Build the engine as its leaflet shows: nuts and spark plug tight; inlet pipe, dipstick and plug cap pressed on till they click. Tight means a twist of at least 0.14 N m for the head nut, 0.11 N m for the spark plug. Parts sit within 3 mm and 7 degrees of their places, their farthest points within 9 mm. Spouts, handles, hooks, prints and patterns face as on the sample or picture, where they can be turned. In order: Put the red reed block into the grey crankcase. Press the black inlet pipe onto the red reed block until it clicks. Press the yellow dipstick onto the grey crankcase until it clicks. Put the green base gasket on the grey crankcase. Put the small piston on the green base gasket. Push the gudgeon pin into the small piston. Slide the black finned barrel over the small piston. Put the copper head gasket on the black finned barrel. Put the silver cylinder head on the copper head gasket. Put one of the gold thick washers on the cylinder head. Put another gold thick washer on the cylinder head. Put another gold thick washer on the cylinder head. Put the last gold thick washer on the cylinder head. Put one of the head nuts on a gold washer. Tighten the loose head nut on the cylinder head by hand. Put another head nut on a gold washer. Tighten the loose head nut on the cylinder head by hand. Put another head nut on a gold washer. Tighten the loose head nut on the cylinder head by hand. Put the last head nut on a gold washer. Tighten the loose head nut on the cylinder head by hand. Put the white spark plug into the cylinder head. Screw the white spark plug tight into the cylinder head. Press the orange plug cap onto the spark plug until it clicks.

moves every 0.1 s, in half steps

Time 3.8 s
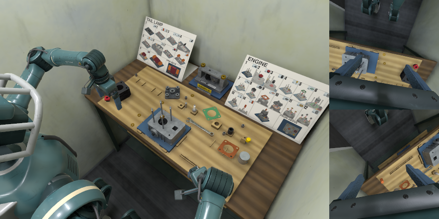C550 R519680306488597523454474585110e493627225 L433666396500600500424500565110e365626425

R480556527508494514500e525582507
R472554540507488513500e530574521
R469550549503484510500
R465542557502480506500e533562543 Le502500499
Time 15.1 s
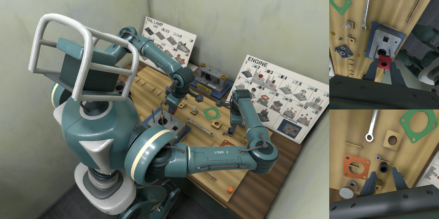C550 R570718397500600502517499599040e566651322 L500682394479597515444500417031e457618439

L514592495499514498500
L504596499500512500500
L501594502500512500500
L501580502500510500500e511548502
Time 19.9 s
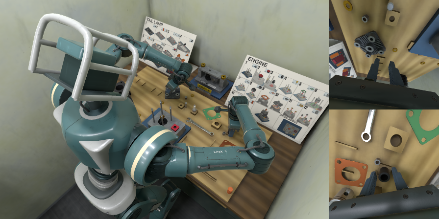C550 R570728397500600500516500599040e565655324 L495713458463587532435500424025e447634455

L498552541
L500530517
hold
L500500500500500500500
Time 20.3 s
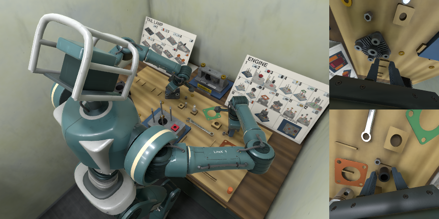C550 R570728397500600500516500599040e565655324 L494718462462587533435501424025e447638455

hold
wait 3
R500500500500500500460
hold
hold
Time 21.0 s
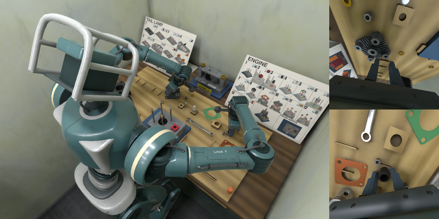C550 R570728397500600500516500599029e565655324 L494718461463587533435501424025e447638455

hold
hold
hold
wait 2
R497474500500502500500
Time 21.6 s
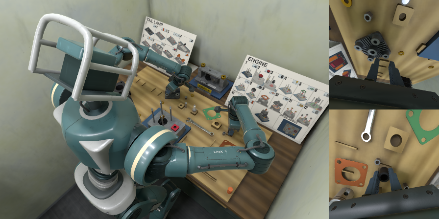C550 R570728397500600500516500599024e565655324 L494718461463587533435501424025e447638455

R487448499500506500500
R451434501500514500500
R411440500500522500500
R383450498500526500500e502476506
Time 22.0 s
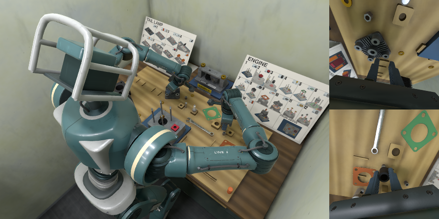C550 R557715397500600501527499596024e566651322 L494718461462587533435501424025e447638455

R373462498498528501500e500482520
R370468497498526501500 L500500500e497504502
R370470497500524503500
R370472497498524501500
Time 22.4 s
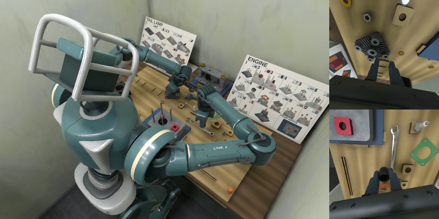C550 R531709396500600500544500590024e565648328 L494718461462587533435501424025e447639455

R371470499498526501500
R373476498500530500500
R380482498501530502500e479492577
R407500498501524502500
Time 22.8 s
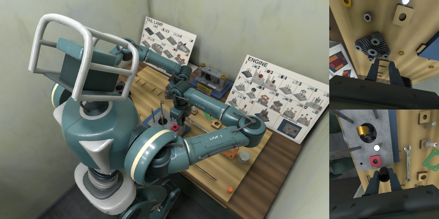C550 R505704395500600500561500579024e562647343 L494718461462587533435501424025e447639455

R439514497498514501500
R472516498498506501500
hold
hold
hold
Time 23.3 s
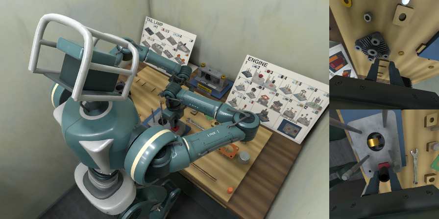C550 R500706395499600500564501577024e560648349 L494718461463587533435501424025e447639455

R500508500
R500518500
R500522500
R500518500
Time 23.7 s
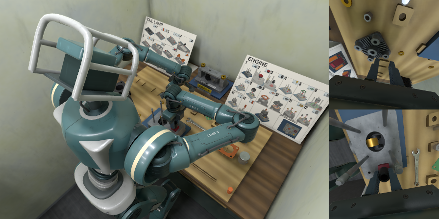C550 R500709395499600499564501577024e560650349 L494718461463587533435501424025e447639455

R500510500
hold
hold
R500512500
R500518500
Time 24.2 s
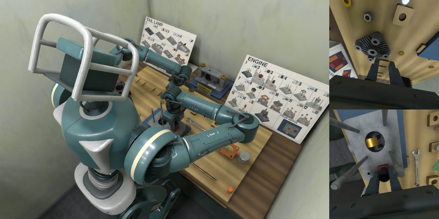C550 R500710395499600500564500577024e560651349 L494718461463587533435501424025e447639455

hold
hold
R500528500
R500534497
R500536497
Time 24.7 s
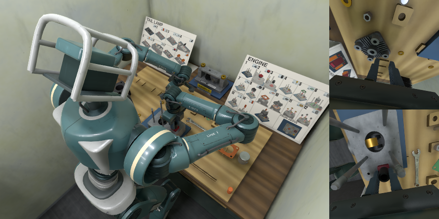C550 R500710395500600501564500577024e560651349 L494718461463587533435501424025e447639455

hold
R499534498498502501500
hold
hold
R499522498498500501500
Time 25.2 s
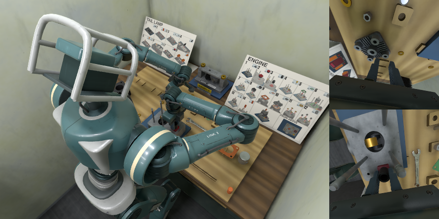C550 R500711395500600501564500576024e560651349 L494718461463587533435501424025e447639455

R499512498
R500500500
R500492500
R500490500
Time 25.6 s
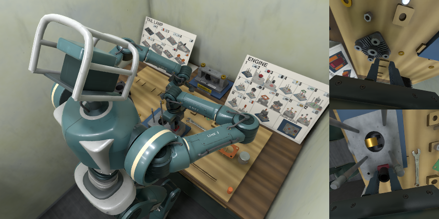C550 R500710395499600500564500577024e560651349 L494718461462587533435501424025e447639455

hold
hold
hold
R500506500
R500510500
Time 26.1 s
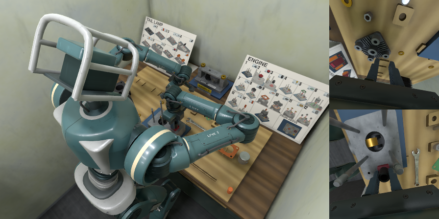C550 R500710395499600500564500577024e560651349 L494718461463587533435501424025e447639455

hold
hold
hold
R500500500500500500510
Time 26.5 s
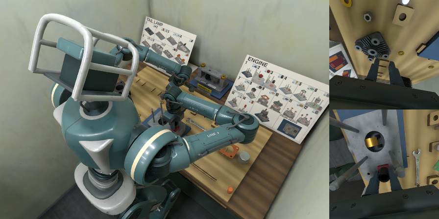C550 R500710395499600500564501577024e560651349 L494718461463587533435501424025e447639455

hold
hold
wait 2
R500498500
R500486500
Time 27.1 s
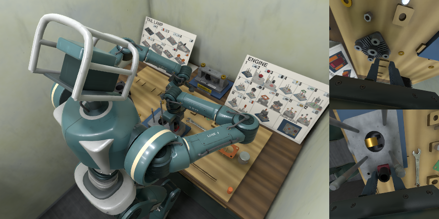C550 R500710395499600500564501577034e560651349 L494718461463587533435501424025e447639455

R500472500
R500466500
R503466500
R516466498
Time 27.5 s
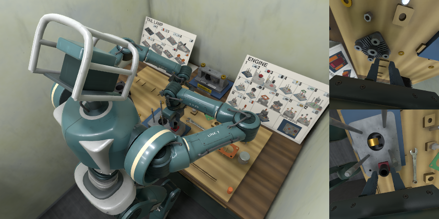C550 R500704395499600500564500577034e560648348 L494718461463587533435501424025e447639455

R537466493
R577478487
R609494481
R625508479
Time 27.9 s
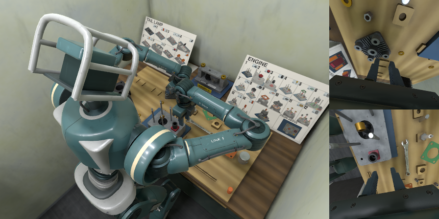C550 R514699392499600500564500577034e564645335 L494718461463587533435501424025e447639455

R627516478e515502401
R628518477e507500411
R628518477e503498422
R628518477
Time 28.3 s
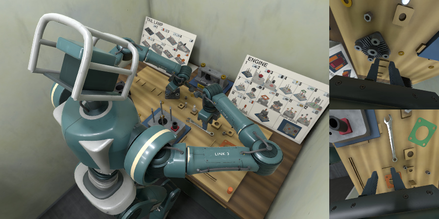C550 R541703388499600500564501576034e566646317 L494718461463587533435501424025e447639455

R627518478
R627518478
R627518478
R622522478502498499500
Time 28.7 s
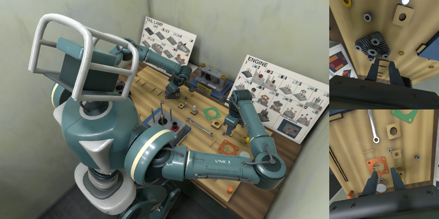C550 R568706383499600500564501576034e565647308 L494718461463587533435501424025e447639455

R612528481
R586534485
R551534493
R522522496
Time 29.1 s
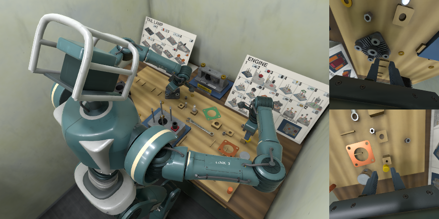C550 R586713380499600501564500577034e565649308 L494718461463587533435501424025e447639455

R507508500
hold
R498500501
hold
hold
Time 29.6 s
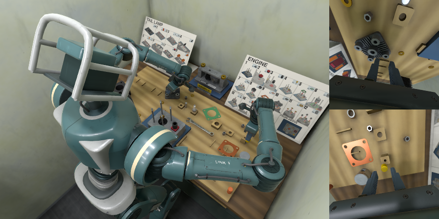C550 R587714380500600501564500577034e565649308 L494718461463587533435501424025e447639455

R498500501
hold
R498500501
hold
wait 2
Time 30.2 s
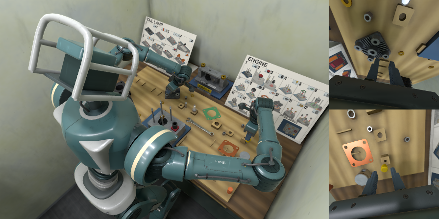C550 R586714380500600501564500577034e565649308 L494718461463587533435501424025e447639455

R502518499507500507500 L515500487
R502536499513500515500 L530500473
R503544498509500513500 L537500466
R500538500 L535500470
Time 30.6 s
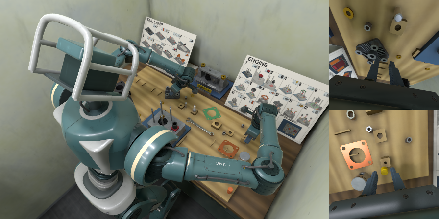C550 R587720380492599507564500577034e565652307 L499718457462587533435501424025e452640451

R497522502 L520500483
R500508500
L500500500
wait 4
R502500499
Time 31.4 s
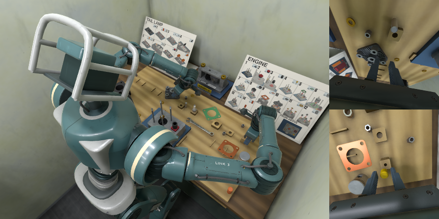C550 R587722380492599507564500577034e565653308 L502718455463587533435501424025e454641449

hold
hold
hold
R500500500501500502466
hold
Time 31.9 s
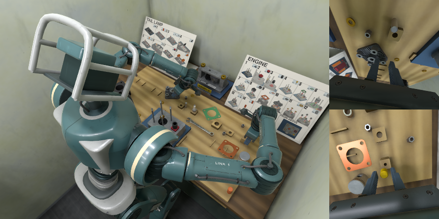C550 R587722380492599507564500577030e565653308 L502718455463587533435501424025e454641449

R500500500500500500500
hold
hold
hold
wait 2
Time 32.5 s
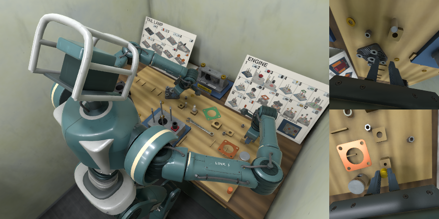C550 R587722380492599507564500577018e565653307 L502718455463587533435501424025e454641449

R500474500
R496444501
R475418503500508500500e500466483
R446414504499516498500
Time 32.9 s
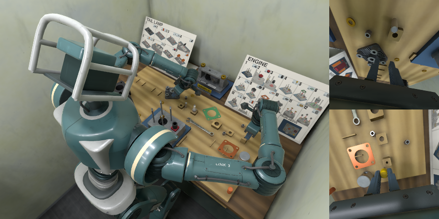C550 R584710380493599507566499575018e565649306 L502718455462587533435501424025e454641449

R409434507499526498500
R381462506496532498500
R370484507494534499500
R365488508496532498500
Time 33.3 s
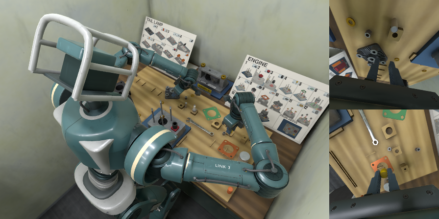C550 R559703382496600506581500558018e565646303 L502718455462587533435501424025e454641449

R365490508497530500500
R365492508497530500500
R364492509497530500500e507494564
R365492508497530500500e506492577
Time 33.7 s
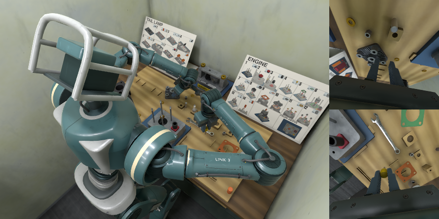C550 R532701383499600504591499541018e566646311 L502718455462587533435501424025e454641449

R364490509497530500500e501492598
R364492506496530501500e495496612
R370496507496534501500
R377504507496536501500
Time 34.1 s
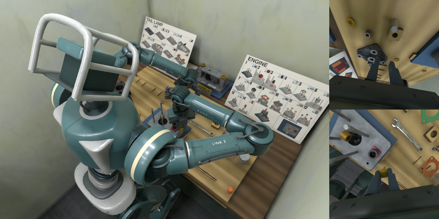C550 R504700384500600502598500519018e565645334 L502718455462587533435501424025e454641449

R405514504498528501500
R438524503498516501500
R471520501498508501500
hold
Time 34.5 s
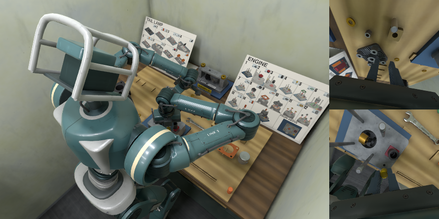C550 R493703385500600500600500508018e560647349 L502718455463587533435501424025e454641449

hold
hold
hold
R501506502510500500500
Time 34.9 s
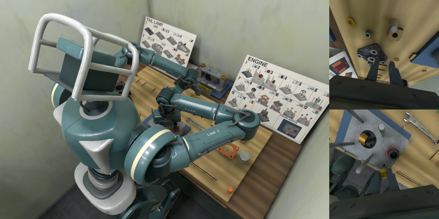C550 R493703385500600501600500508018e560647349 L502718455463587533435501424025e454641449

R501512502518500502500
R500518500514500502500
R500516500
R500510500
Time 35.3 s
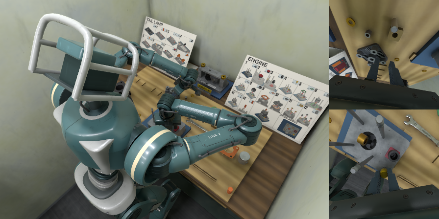C550 R493706385499600509600501508018e561650346 L502718455463587533435501424025e454641449

R500504500
hold
hold
R500518500
R500536500
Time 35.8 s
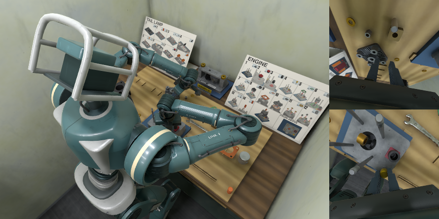C550 R493708385499600509600501508018e561651346 L502718455463587533435501424025e454641449

R500538500
R500528500
R500514500
hold
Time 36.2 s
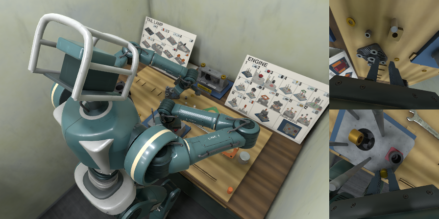C550 R493714385499600509600501508018e560654346 L502718455463587533435501424025e454641449

hold
R500512500500500500500
R500518500
hold
R500520500
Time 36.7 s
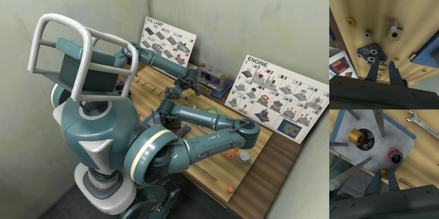C550 R493714385499600510600500508018e560655345 L502718455463587533435501424025e454641449

R500518500
hold
R500516500
R500508500
R500498500
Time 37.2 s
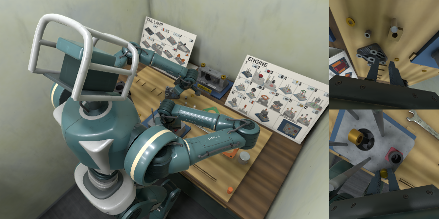C550 R493714385499600509600501508018e560655345 L502718455463587533435501424025e454641449

hold
R500496500
Re500490503 L500500500
hold
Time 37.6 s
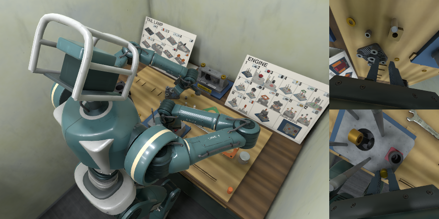C550 R493714385499600509600501508018e560654345 L502718455463587533435501424025e454641449

hold
R500496500500500500540 L485502513
R500496500500500500540 L470500527
R500498500498500501540 L460500534
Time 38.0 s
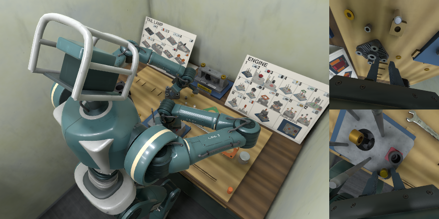C550 R493713385499600510600501508038e561654345 L498718458462587533435501424025e451640452

R500502500497500500540 L467500529
R500502500500500500540 L480500517
R499500498500500500540 L493500507
R499490498500500500540
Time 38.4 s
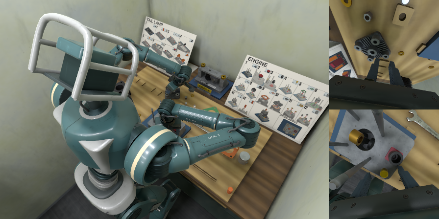C550 R493713385498600509600501508074e560654345 L494718461463587533435501424025e447639455

R500482500
R501478502
R500476500
R501462504506500501500
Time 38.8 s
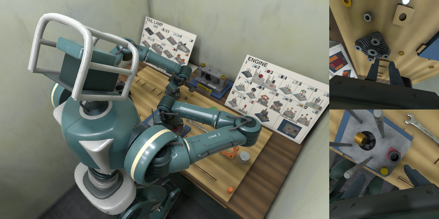C550 R493708385499600509600501508100e561651346 L494718461462587533435501424025e447639455

R505444511511498502500
R528428529522494504500
R554426547532492504500
R578460557535490504500
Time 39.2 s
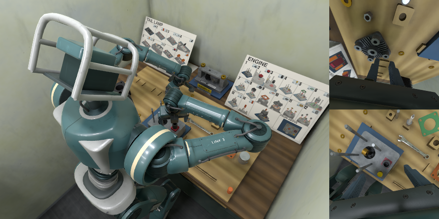C550 R500694392496596527599501513100e564645337 L494718461463587533435501424025e447639455

R594504558531492502500
R603536561527492503500e508528408
R603546564525494504500e502526427
R599550566525494504500
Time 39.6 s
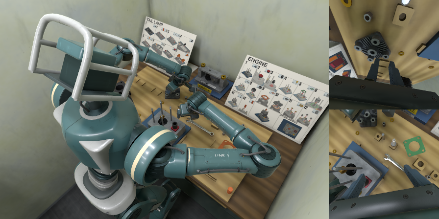C550 R521701405491589544598501518100e566650318 L494718461463587533435501424025e447639455

R598550565525494504500
R599552566525494504500
R598550565525494504500
R592552562526492506500
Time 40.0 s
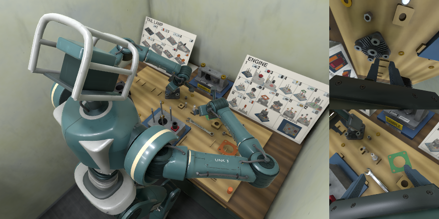C550 R541710419486580559597500523100e565656313 L494718461463587533435501424025e447639455

R581552555526492506500
R559552541521496505500e496526518
R536546526512498503500e496522515
R515528514
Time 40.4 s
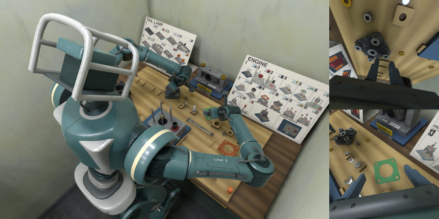C550 R552720426481571568596500526100e564661316 L494718461463587533435501424025e447639455

R504512505
hold
hold
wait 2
R497500500
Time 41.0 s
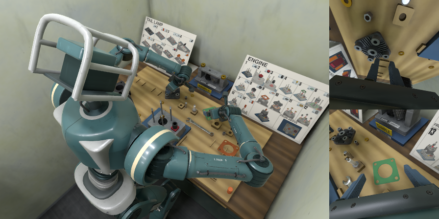C550 R553721427481571568597500526100e564663316 L494718461463587533435501424025e447639455

hold
R498500501
hold
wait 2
R500520500
